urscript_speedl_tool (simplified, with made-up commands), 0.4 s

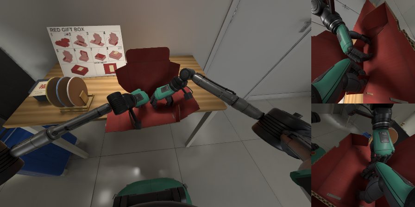R 39 468 362, 0 100 0, -100 0 -8, 41, tips 15 18 124, 21 74 125, 4 74 125, -12 76 122, -27 78 109. L -72 457 365, -21 89 41, -79 9 -61, 0, tips 14 -41 123, 21 -53 126, 1 -51 124, -12 -50 121, -25 -52 108. Base. Camera 1245, 2 77 63, 100 -2 0

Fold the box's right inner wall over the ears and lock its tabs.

right: speedl(in_tool([0.000, 0.000, 0.000, 0.00, 0.00, 0.00]), a=5)
right: rq_move(140)
right: set_thumb([0.000, 0.000, 0.000])
right: set_index([0.001, 0.003, 0.002])
right: set_middle([0.000, 0.003, 0.000])
right: set_ring([0.000, 0.000, 0.000])
right: set_little([0.000, 0.000, 0.000])
left: speedl(in_tool([-0.001, 0.000, -0.002, 0.00, 0.00, 0.00]), a=5)
left: rq_move(255)
left: set_thumb([0.000, 0.000, 0.000])
left: set_index([0.001, 0.003, 0.000])
left: set_middle([0.000, 0.000, 0.000])
left: set_ring([0.000, 0.000, 0.000])
left: set_little([-0.006, -0.002, 0.000])
set_base([0.000, 0.000, 0.000])
